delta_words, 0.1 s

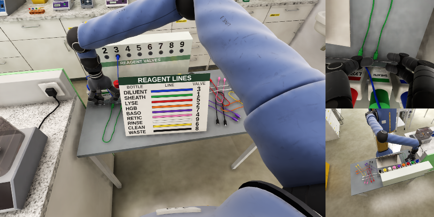R -310 638 584, 0 100 1, -98 0 -18, 30, tips 0 -27 159, 15 26 160, -15 25 160. Base. Camera 1508, 0 77 64, 100 0 0

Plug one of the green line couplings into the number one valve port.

R left 12 up 3 near 14 tipnear 1 cw 1 open 1t500500500i500500500m500500500 B500500500
